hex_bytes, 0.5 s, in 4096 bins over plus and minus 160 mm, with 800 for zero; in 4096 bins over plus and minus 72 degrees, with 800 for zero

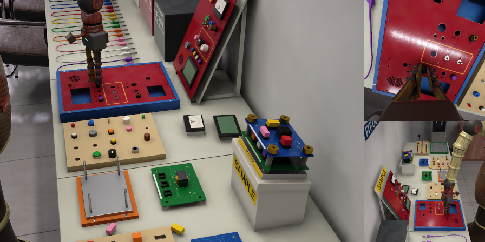R -286 853 1609, 0 100 0, 55 0 -83, 15. Base. Camera 1744, 1 54 84, 100 -1 0

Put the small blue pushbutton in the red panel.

80280B8B8800800800FFF800800800
